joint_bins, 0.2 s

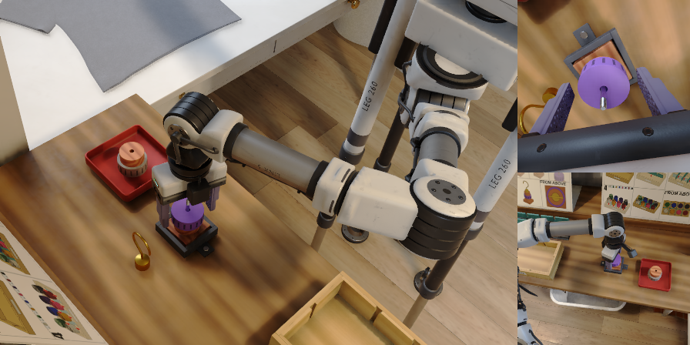R joints -28 107 87 108 73 88 -147, 656 -217 905, 0 0 -100, -92 39 0, 76. Torso joints 545. Base. Camera 1128 185 1784, -55 -32 -77, -62 78 12

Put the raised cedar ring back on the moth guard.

130 136 118 120 117 137 130 162 128 128 128 128
